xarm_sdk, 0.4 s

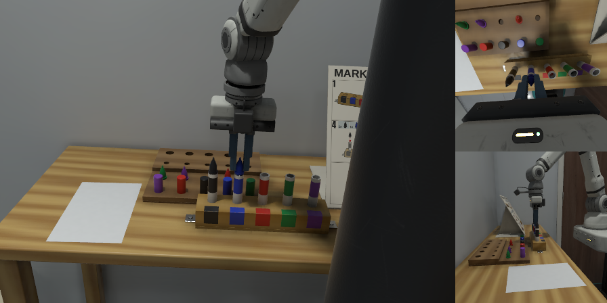R 491 153 122, -1 0 -100, -6 -100 0, 13. Base. Camera -177 219 463, 90 -6 -43, -4 -100 4
arm.set_servo_cartesian([490.8, 153.4, 122.5, -180.0, 0.4, -3.4])
arm.set_gripper_position(98)
base.move(0.0, 0.0, 0.0)

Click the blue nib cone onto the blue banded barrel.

arm.set_servo_cartesian([490.9, 153.2, 117.2, -179.9, 0.3, -3.4])
arm.set_gripper_position(0)
